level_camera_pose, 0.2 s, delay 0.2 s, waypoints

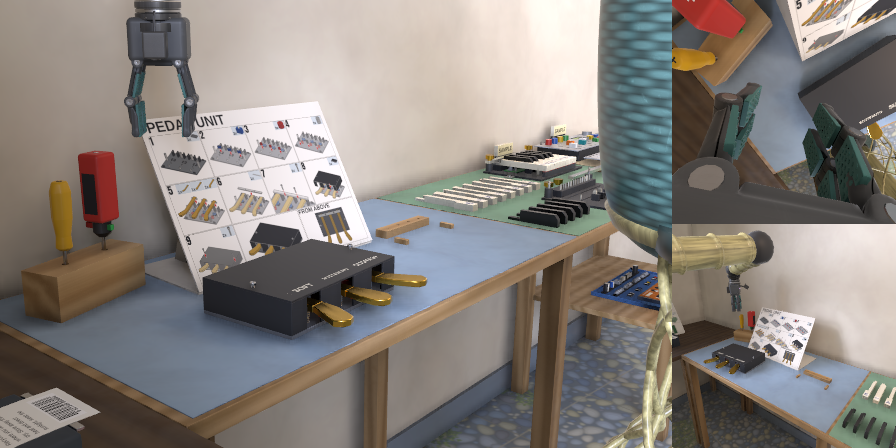R -248 151 1139, -1 100 1, 100 1 5, 57. Camera 432, 0 26 97, 100 0 0
R438538535499600501600501505057

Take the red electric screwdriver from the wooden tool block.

R418538547499600500596501472065
